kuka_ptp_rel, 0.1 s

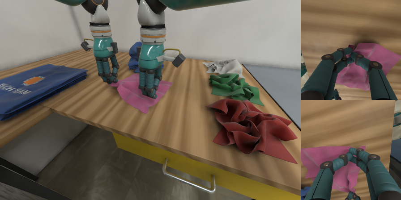R joints 87 14 -74 66 -101 85 87, 474 73 52, 0 0 -100, -95 31 0, 0, tips 0 -3 143, 12 3 146, -12 3 146. L joints 84 55 -86 79 -87 72 39, 534 242 51, 0 0 -100, 100 -6 0, 0, tips 0 7 146, 12 -6 148, -12 4 143. Torso joints 481. Base. Head 12 38. Camera 193 18 248, 77 16 -62, 21 -98 0

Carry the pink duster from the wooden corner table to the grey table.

R: PTP_REL {A1 0.01, A2 -0.17, A3 0.00, A4 0.10, A5 -0.05, A6 0.02, A7 0.77}
R: GRIP(19.0)
R: SET_thumb({thumb_x 0.0, thumb_y -11.2, thumb_z 1.0})
R: SET_index({index_x 0.0, index_y 9.0, index_z 1.0})
R: SET_middle({middle_x 0.0, middle_y 9.2, middle_z 1.2})
